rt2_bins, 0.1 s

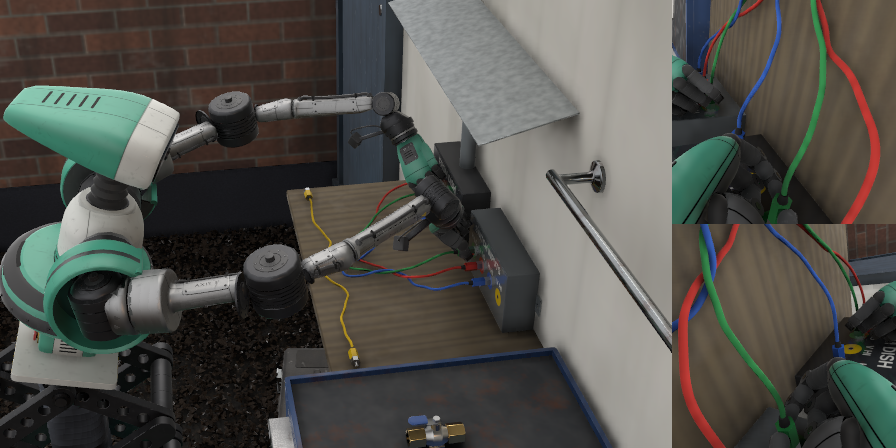R 756 -65 967, 61 -7 -79, -17 96 -21, 1, tips 22 36 105, 19 59 108, 7 45 63, -10 43 56, -22 41 51. L 756 175 967, 63 7 -78, 14 97 21, 1, tips 21 -35 105, 18 -59 108, 7 -45 63, -10 -43 56, -22 -42 51. Base. Camera 252 -1611 2020, 14 84 -52, 99 -16 -1

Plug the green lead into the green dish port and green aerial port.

0 127 128 128 128 127 127 255 128 128 128 128 128 128 128 128 128 128 128 128 128 128 128 127 128 128 128 128 130 255 128 128 128 128 128 128 128 128 128 128 128 128 128 128 128 128 128 128
